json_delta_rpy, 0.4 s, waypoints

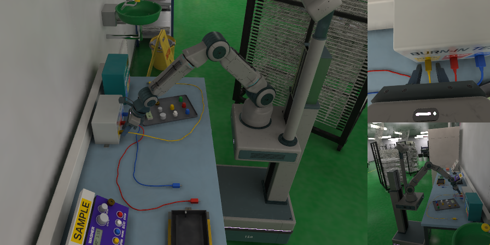R 691 188 51, 52 3 -85, 7 -100 1, 36. Base. Camera 385 1335 1052, 2 -78 -63, -100 -5 3

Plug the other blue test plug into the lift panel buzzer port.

{"arm": {"position": {"x": -5.7, "y": 0.0, "z": 9.9}}}
